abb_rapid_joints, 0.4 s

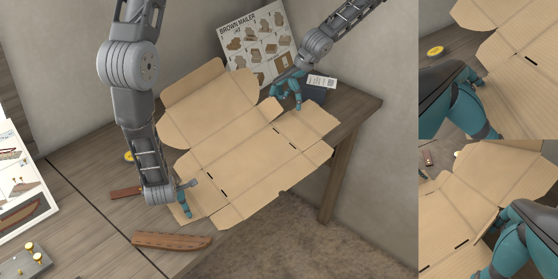R joints -5 60 -89 119 -19 -33 75, 0 -127 173, -43 14 -89, 77 57 -29, 50, tips 15 3 124, 15 91 125, 6 43 74, -10 40 66. L joints -41 34 -42 56 27 40 20, -78 286 12, -7 -36 -93, -99 14 2, 73, tips 15 12 123, 16 -108 123, 6 -43 74, -10 -40 66. Torso joints 692. Base. Camera -852 626 966, 67 -37 -65, -48 -88 1
T_ROB_R: MoveAbsJ [-5.4,59.9,-88.6,119.3,-18.9,-33.4,75.4], vmax, fine, tool0;
T_ROB_R: g_MoveTo 49.6;
T_ROB_R: Set_thumb [15.1,2.6,124.4];
T_ROB_R: Set_index [15.2,91.0,125.3];
T_ROB_R: Set_middle [6.0,43.3,74.3];
T_ROB_R: Set_ring [-10.2,40.4,66.2];
T_ROB_L: MoveAbsJ [-41.3,33.8,-42.2,55.7,26.9,39.5,20.4], vmax, fine, tool0;
T_ROB_L: g_MoveTo 72.9;
T_ROB_L: Set_thumb [15.1,12.2,123.0];
T_ROB_L: Set_index [15.6,-108.1,122.7];
T_ROB_L: Set_middle [6.1,-43.3,74.4];
T_ROB_L: Set_ring [-10.1,-40.2,66.2];
Set_torso [691.7];
Set_base [0.0,0.0,0.0];

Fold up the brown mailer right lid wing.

T_ROB_R: MoveAbsJ [-9.1,59.6,-83.7,110.4,-25.7,-22.9,82.2], vmax, fine, tool0;
T_ROB_R: g_MoveTo 49.7;
T_ROB_R: Set_thumb [15.5,2.8,124.4];
T_ROB_R: Set_index [15.3,90.0,125.3];
T_ROB_R: Set_ring [-10.2,40.4,66.3];
T_ROB_L: MoveAbsJ [-39.1,31.7,-43.0,51.0,25.9,42.2,20.7], vmax, fine, tool0;
T_ROB_L: g_MoveTo 58.0;
T_ROB_L: Set_thumb [6.6,0.8,125.0];
T_ROB_L: Set_index [12.6,-109.8,120.8];
T_ROB_L: Set_middle [6.1,-43.2,74.8];
T_ROB_L: Set_ring [-10.6,-40.1,66.0];
Set_torso [690.6];
Set_base [0.0,-0.1,0.0];
